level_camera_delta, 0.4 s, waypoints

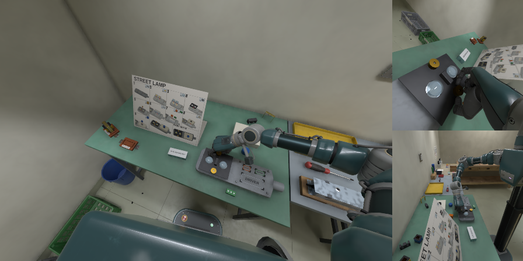R 112 615 283, -1 100 5, -99 -2 10, 14, tips 10 27 107, 25 67 109, 7 45 69, -10 42 62, -21 41 56. Base. Camera 1510, 0 82 57, 100 0 0

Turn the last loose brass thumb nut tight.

R500500500500500500486t501515497i499484496m500500499r500500500l500500500 B500500500
